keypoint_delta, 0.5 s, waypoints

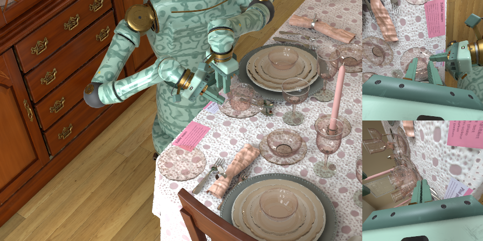R 26 1331 1493, 82 50 -29, -47 87 16, 2. L 36 1225 1440, 0 100 0, -55 0 84, 26. Camera 1400, -6 69 72, 100 8 0

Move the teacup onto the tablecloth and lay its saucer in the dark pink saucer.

R499481499499503501503495500 L504509500498500499498500499
